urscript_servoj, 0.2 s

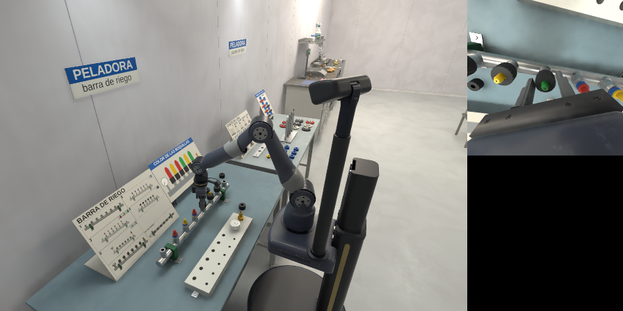R joints -17 38 83 0 59 169, 515 136 108, 0 0 -100, -47 88 0, 44. Torso joints 505. Base. Camera -69 986 925, 38 -80 -47, -90 -43 -1
servoj([-0.2885, 0.6553, 1.4449, 0.0020, 1.0349, 2.9428])
rq_move(152)
set_torso([0.505])
set_base([0.000, 0.000, 0.0000])

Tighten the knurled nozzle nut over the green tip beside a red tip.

servoj([-0.2889, 0.6553, 1.4441, 0.0018, 1.0362, 2.9485])
set_base([0.000, 0.000, 0.0002])
